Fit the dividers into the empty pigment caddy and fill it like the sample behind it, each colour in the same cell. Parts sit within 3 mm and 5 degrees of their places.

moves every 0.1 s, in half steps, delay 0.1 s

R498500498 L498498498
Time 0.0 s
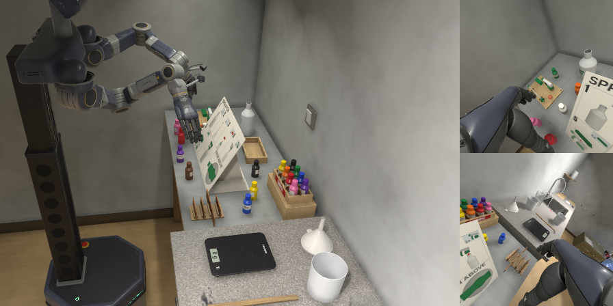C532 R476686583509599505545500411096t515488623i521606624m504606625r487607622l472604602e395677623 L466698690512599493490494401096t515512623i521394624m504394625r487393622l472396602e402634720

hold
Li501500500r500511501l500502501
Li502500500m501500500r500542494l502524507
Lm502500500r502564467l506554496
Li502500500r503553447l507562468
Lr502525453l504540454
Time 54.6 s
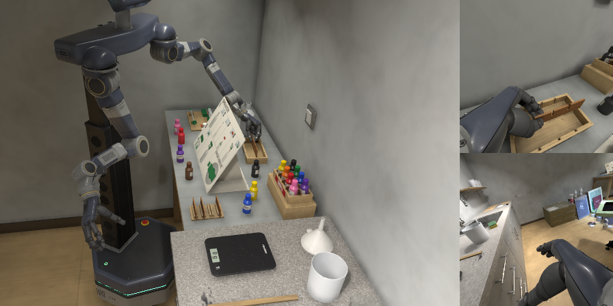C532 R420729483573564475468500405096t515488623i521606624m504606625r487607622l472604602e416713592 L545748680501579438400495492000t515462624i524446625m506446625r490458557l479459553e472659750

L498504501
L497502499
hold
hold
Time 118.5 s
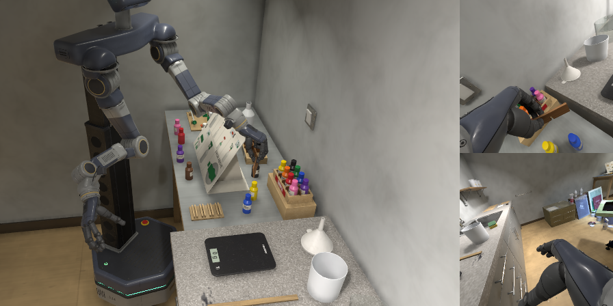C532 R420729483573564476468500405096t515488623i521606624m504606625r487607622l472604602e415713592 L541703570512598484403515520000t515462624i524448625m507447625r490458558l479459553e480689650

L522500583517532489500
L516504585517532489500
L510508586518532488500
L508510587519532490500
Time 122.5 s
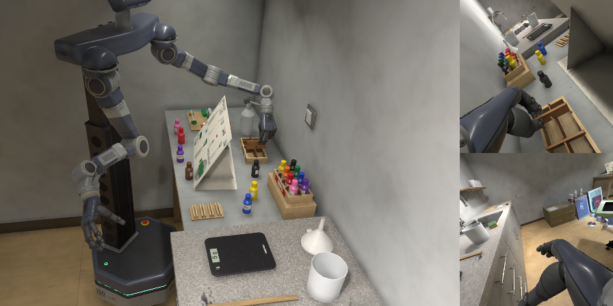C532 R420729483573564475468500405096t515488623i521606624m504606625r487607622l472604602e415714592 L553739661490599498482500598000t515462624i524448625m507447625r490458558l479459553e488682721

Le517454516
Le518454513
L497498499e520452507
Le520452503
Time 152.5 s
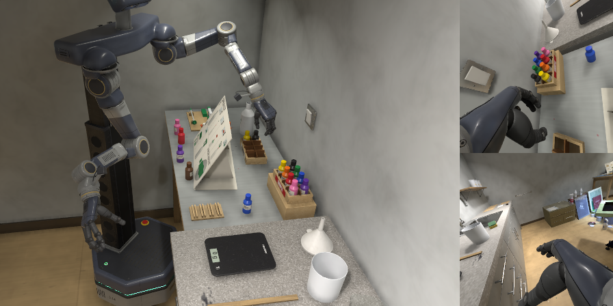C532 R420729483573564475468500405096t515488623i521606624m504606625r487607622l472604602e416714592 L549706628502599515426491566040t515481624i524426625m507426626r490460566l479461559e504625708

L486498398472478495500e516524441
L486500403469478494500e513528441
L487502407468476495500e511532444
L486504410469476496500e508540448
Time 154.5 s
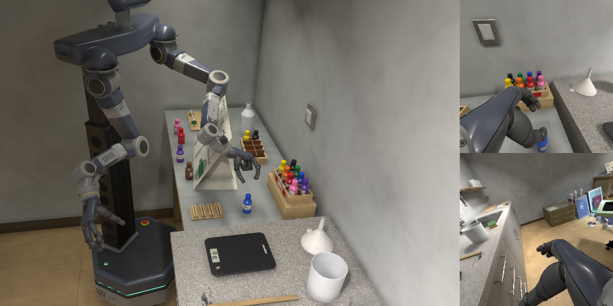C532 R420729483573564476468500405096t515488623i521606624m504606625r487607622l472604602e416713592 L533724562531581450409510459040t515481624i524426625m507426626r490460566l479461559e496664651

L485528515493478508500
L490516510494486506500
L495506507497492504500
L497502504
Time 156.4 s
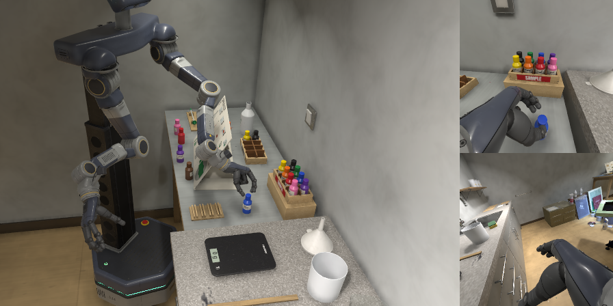C532 R420729483573564476468500405096t515488623i521606624m504606625r487607622l472604602e416714592 L534741562535580451418500442032t515475624i524429625m507429625r490460565l478461559e487673644

L504514498t501492499i499504500m500503500r500499498l501499498
L499504503t500502500i500500501m500500501r500499500l501500500
Li500499500r500500501l500500501
L499498503t499500501i501503500m500503500
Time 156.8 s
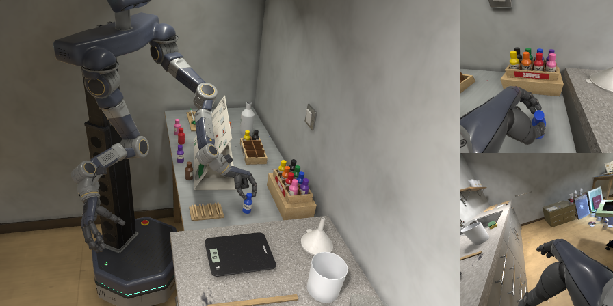C532 R420729483573564476468500405096t515488623i521606624m504606625r487607622l472604602e416714592 L535744561535580450418500442024t516471623i523432625m507431625r490459565l479460558e484675642

Lt500497501i500506500m500505500
Li500505500m500506500
Lt500495500i500506500m500505500
Lt500495500i500506500m500505500
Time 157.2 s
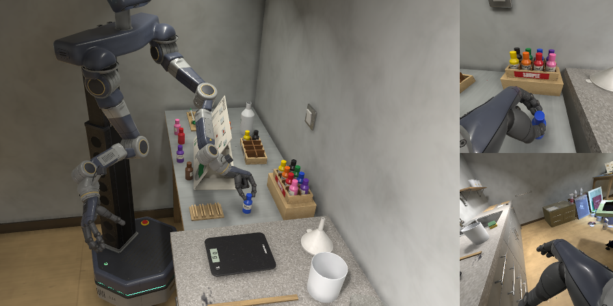C532 R420729483573564476468500405096t515488623i521606624m504606625r487607622l472604602e416714592 L535744561535580450418500442021t515472625i524436626m507435626r490459566l479461560e484675641

Lt500497500i500506500m500506500
Lt500498499i500502499m500501499
Lt501491497i499503498m500502498r500500499l500500499
Lt502485496i499505498m499503498r500500497l500500497
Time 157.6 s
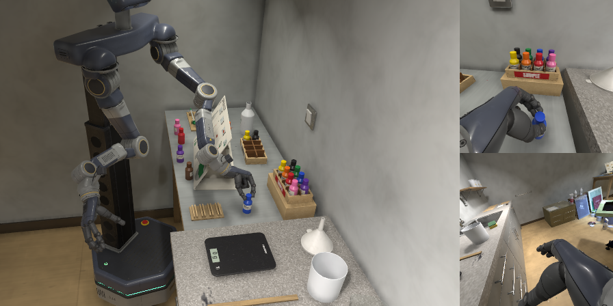C532 R420729483573564476468500405096t515488623i521606624m504606625r487607622l472604602e416714592 L535744561535580450418500442018t515472625i524439626m507439626r490459566l479461560e484675641

Lt502483495i499507498m499506498l501500497
Lr500500497
Li498509497m500507497r500500497l501499498
Ll500500498
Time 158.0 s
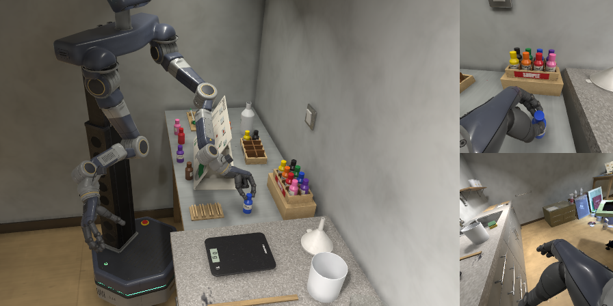C532 R420729483573564476468500405096t515488623i521606624m504606625r487607622l472604602e416714592 L535744561535580450418500442016t515469624i524438626m506438625r490459563l479461557e484675641

Lr500500497l500500498
Lr500500497l500500498
L499494503
L499478503r500499497l500499498e510484502
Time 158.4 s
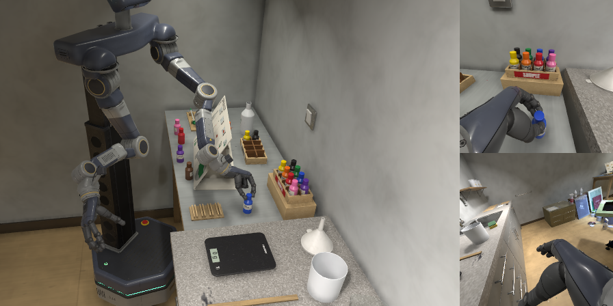C532 R420729483573564476468500405096t515488623i521606624m504606625r487607622l472604602e416714592 L535744561535580450418500442016t515469624i524438625m506438625r490460560l479460554e484675641

L500458500502504499500
L508440494504512498500
L516428483504522495500r500499498l500499498
L522424477508530494500
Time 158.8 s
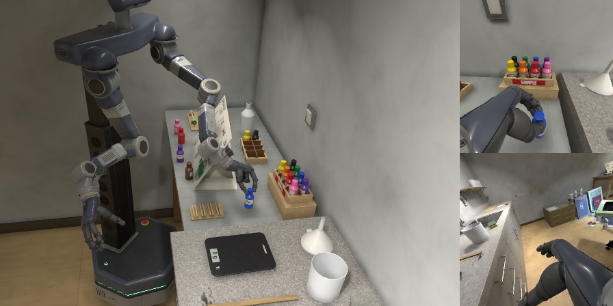C532 R420729483573564476468500405096t515488623i521606624m504606625r487607622l472604602e416714592 L536734559533580450415502448016t515469624i524438625m506438625r490459557l479459552e488670643

L523426474508534494500
L523432479508534494500e527460517
L521440489508534494500e528460523
L521450509510534497500
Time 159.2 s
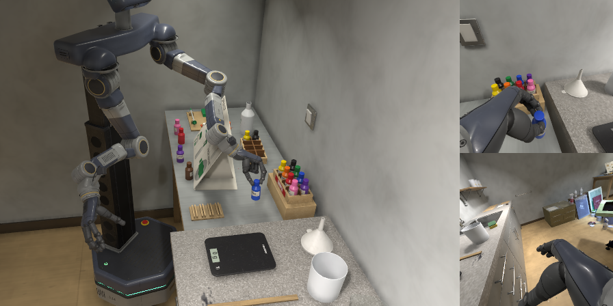C532 R420729483573564476468500405096t515488623i521606624m504606625r487607622l472604602e416714592 L541719553524582448405509471016t515469624i524438625m506438625r490458556l478459551e494662647

L520460533512534498500
L517472557513534500500
L511482576514534504500
L510490590514532506500e534478597
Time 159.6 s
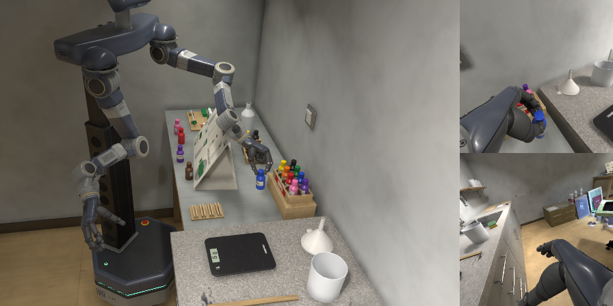C532 R420729483573564476468500405096t515488623i521606624m504606625r487607622l472604602e416713592 L544712562511587452401511497016t515469624i524438625m506438625r490458556l478459551e502656660

L508498600514530506500e526476599
L506506604514528506500e516480602
L504510605515526508500e508482596
L502512606515524508500e501482590
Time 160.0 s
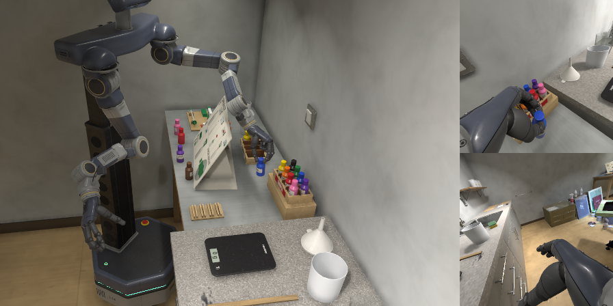C532 R420729483573564476468500405096t515488623i521606624m504606625r487607622l472604602e415714592 L545713583498592461402506520016t515469624i524438625m506438625r490458556l478459551e508652683

L502514606513522507500e494484587
L501516604511522508500e490482583
Re506498499 L501516604511520508500e485484578
L504514605510518506500e481492574
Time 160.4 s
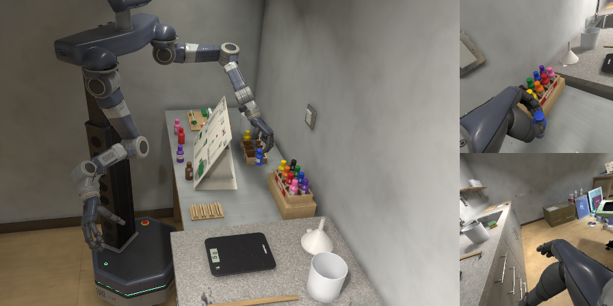C532 R420729483573564476468500405096t515488623i521606624m504606625r487607622l472604602e415714592 L546716606487595471407499536016t515469624i524438625m506438625r490458556l478459551e507648702

L506512604507518505500e474496575
L504516605504516507500e468504576
L504514605501514506500e464516572
L505514606496512505500e456528574
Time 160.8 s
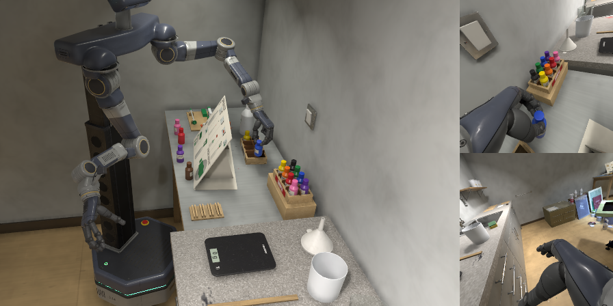C532 R420729483573564476468500405096t515488623i521606624m504606625r487607622l472604602e416713592 L547720629480595477412493547016t515469624i524438625m506438625r490458556l478459551e501647720

L508510604489508506500t501486496r499499500
L511508596484502504500
L512506586480496504500
L512508582473492505500
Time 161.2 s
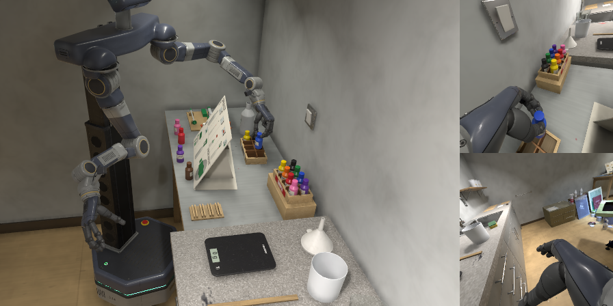C532 R420729483573564476468500405096t515488623i521606624m504606625r487607622l472604602e416714592 L549722650476592468414495550016t515469624i524438625m506438625r490457556l478459551e490655736

L513510579471490504500e436570530
L511514567474492503500e449558516
L509518550480494501500
L503522528489496501500
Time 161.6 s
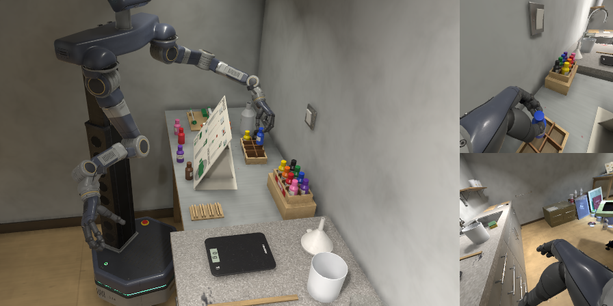C532 R420729483573564475468500405096t515488623i521606624m504606625r487607622l472604602e416713592 L552724665476583449411502545016t515469624i524438625m506438625r490457556l478459551e476670743

L500522509
L498516501
L497508499
hold
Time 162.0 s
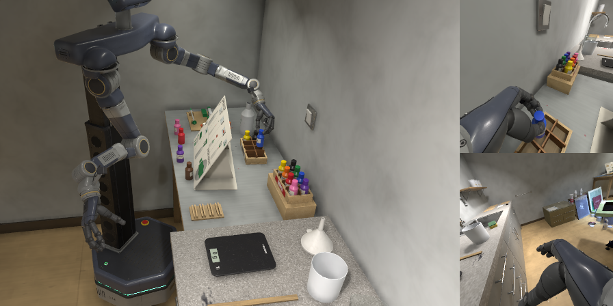C532 R420729483573564475468500405096t515488623i521606624m504606625r487607622l472604602e416713592 L553729668476581446410502544016t515469624i524438625m506438625r490457556l478459551e474675742

L497500499
hold
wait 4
L496498497
hold
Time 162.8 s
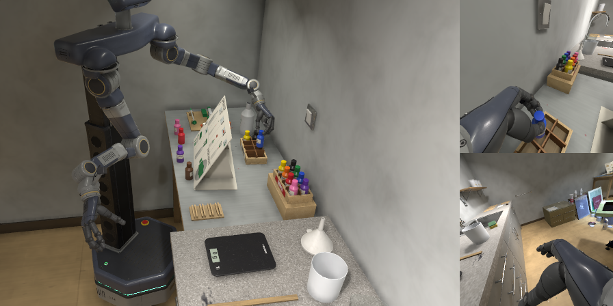C532 R420729483573564475468500405096t515488623i521606624m504606625r487607622l472604602e416713592 L553729667476581447410502544016t515469624i524438625m506438625r490457556l478459551e474676742

hold
hold
L496506500
L492514502
L494522501
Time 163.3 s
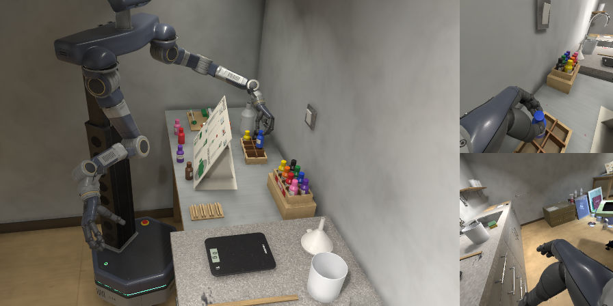C532 R420729483573564475468500405096t515488623i521606624m504606625r487607622l472604602e416713592 L553730667476581447410502544016t515469624i524438625m506438625r490457556l478459551e473676741

L496526500
L497534499
L498542501e503518485
L497536499
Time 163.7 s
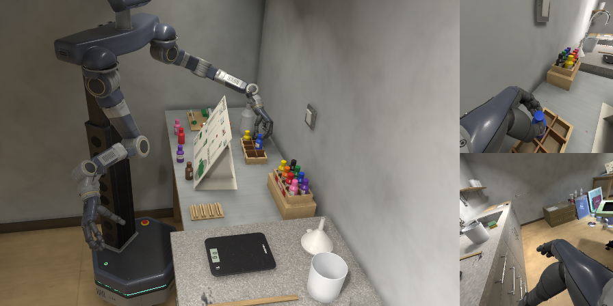C532 R420729483573564475468500405096t515488623i521606624m504606625r487607622l472604602e416713592 L552736667476581446410502544016t515469624i524438625m506438625r490457556l478459551e472680740

L497524499t501489497i499506498m500505498
L498512501t500496499i500502499m500502499
Lt500501500i500499500m500499500
Lt500502500i500498500m500498500
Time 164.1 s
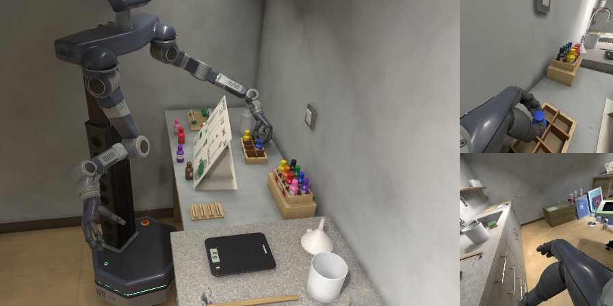C532 R420729483573564475468500405096t515488623i521606624m504606625r487607622l472604602e416713592 L552742667476581446410502544017t515470624i524438625m507438625r490457556l478459551e473683737

Lt500503500i500497500m500497500
Lt500504500i500496500m500496500
Lt500505500i500493500m500494500r500500503l500501504
Li500495500r500501504l500501503
Lr500502507l501502506
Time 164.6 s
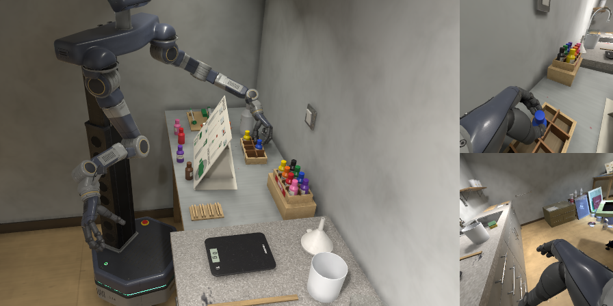C532 R420729483573564475468500405096t515488623i521606624m504606625r487607622l472604602e416713592 L552742667476581447410502544027t514475624i524433625m507433625r490457557l478459551e473683737

Lt501501500r500501504l500500503
L497500499r500499503l500500503
Lr500500502l500500502
Lr500500502
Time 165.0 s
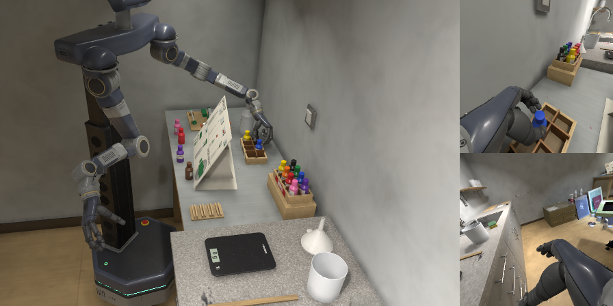C532 R420729483573564475468500405096t515488623i521606624m504606625r487607622l472604602e416713592 L552742667476581447410502544032t515477624i524430625m507430625r490459563l478460557e473683737

hold
Lr500500501l501500501
L498496501r500501501
R497492499e502492499 L498488501e503490501
R497476499e502476499 L497476499r500501501l500501501e502476499
R498462501e502462499 L497462499e502462499
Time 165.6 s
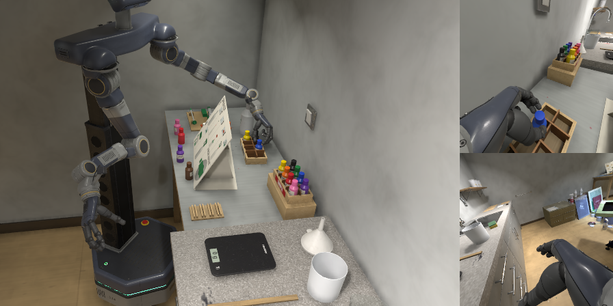C532 R420728483573564475468500405096t515488623i521606624m504606625r487607622l472604602e416713592 L552742667476581447410502544032t515477624i524430625m507430625r490459565l479460559e473682737

R498452501e502458499 L497450499e501456502
R497448499e501458497 L498446501e501454502
R497452499e501458497 L497452499e501456502
R498460501e500458500 L497458499e502460499
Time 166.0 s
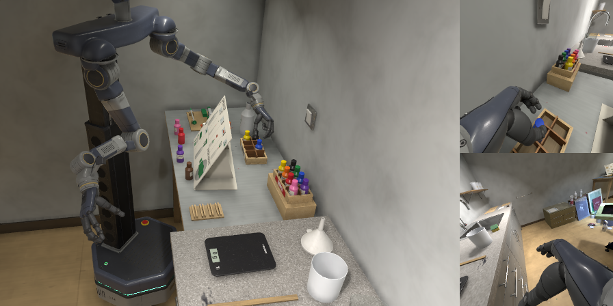C532 R420718483573564475468500405096t515488623i521606624m504606625r487607622l472604602e416704592 L552732667476581447410502544032t515477624i524430625m507430625r490460566l478461560e473673738

R498462501e501460502 L497460499e501460497
R497460499e500458500 L497458499e502460499
R497458499e502458499 L497458499e502458499
R497464499e501458502 L498462501e501462497
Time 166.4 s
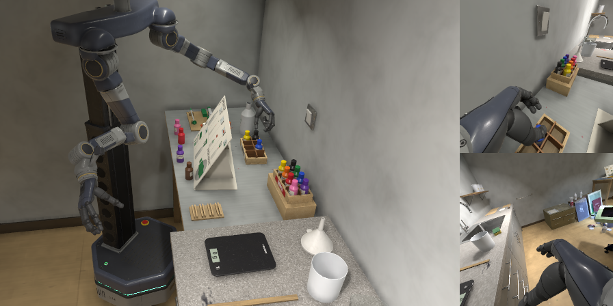C532 R420709483572564475468500405096t515488623i521606624m504606625r487607622l472604602e416695592 L552723667476581447410502544032t515477624i524430625m507430625r490460566l478461560e473664738

R498478501e500464504 L498476501e502470495
R498492501
hold
hold
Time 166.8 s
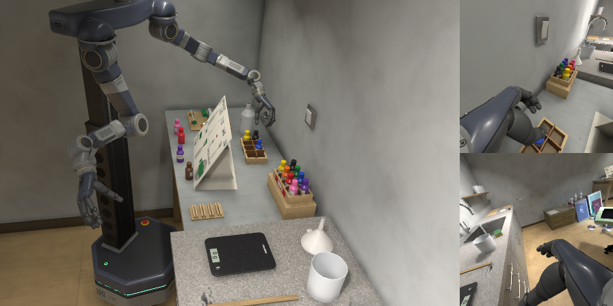C532 R420704483573564476468500405096t515488623i521606624m504606625r487607622l472604602e416688592 L552718667476581447410502544032t515477624i524430625m507430625r490460566l478461560e473658737

hold
hold
B498502498
B492509490
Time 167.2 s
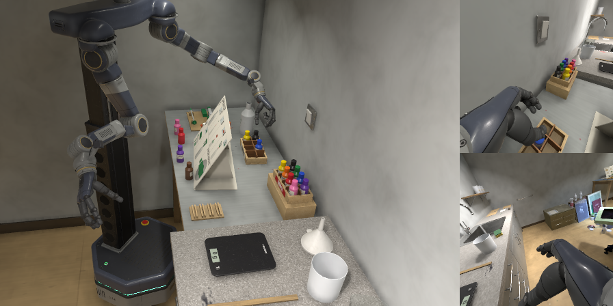C532 R420704483573564475468500405096t515488623i521606624m504606625r487607622l472604602e416689592 L552718667476581447410502544032t515477624i524430625m507430625r490460566l478461560e473658737

B482520478
B473531467
B467538459
B463542455
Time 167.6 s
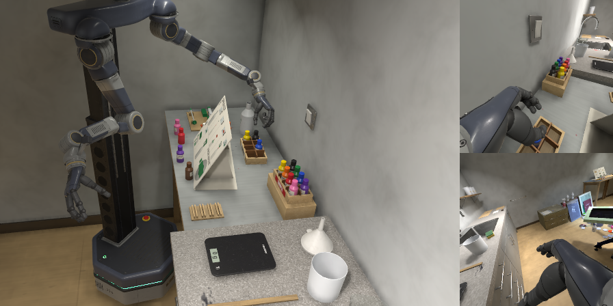C532 R403705493570564470461500408096t515488623i521606624m504606625r487607622l472604602e409689601 L549718667472581449414502550032t515477624i524430625m507430625r490460566l478461560e475658743

B463542455
B468537459
B475529468
B484518479
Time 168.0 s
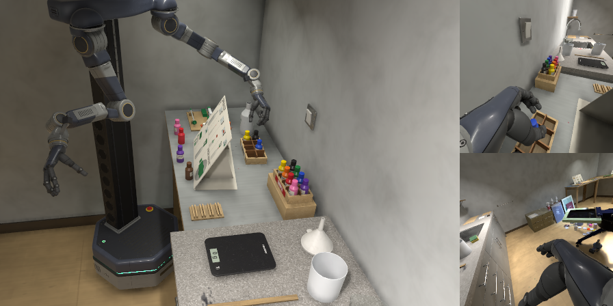C532 R377703518566564461449499414096t515488623i521606624m504606625r487607622l472604602e397689622 L544717671466581452421503561032t515477624i524430625m507430625r490460566l478461560e480658753

B494507492
hold
hold
hold
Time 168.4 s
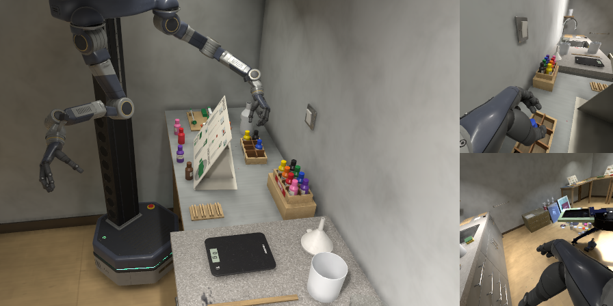C532 R373704520565564460447500415096t515488623i521606624m504606625r487607622l472604602e394689627 L544718670465581453422502563032t515477624i524430625m507430625r490460566l478461560e483658756

hold
hold
hold
hold
